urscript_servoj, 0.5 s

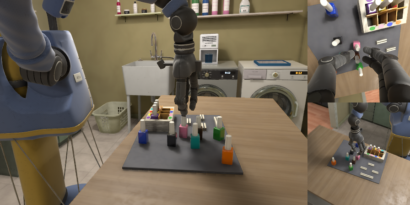R joints -15 127 18 117 -63 33 73, 620 -471 116, 5 13 -99, 42 90 14, 22, tips 0 -23 177, 15 21 178, -15 22 178. Torso joints 488. Base. Camera 506 -1176 348, 1 96 -29, 100 -2 -3
servoj([-0.2681, 2.2218, 0.3138, 2.0421, -1.0911, 0.5843, 1.2738])
rq_move(219)
set_thumb([0.000, -0.023, 0.177])
set_index([0.015, 0.021, 0.178])
set_middle([-0.015, 0.022, 0.178])
set_torso([0.488])
set_base([0.000, 0.000, 0.0000])

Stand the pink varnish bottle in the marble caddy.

servoj([-0.2970, 2.2043, 0.3074, 2.0603, -1.0667, 0.5329, 1.2945])
set_middle([-0.015, 0.021, 0.178])
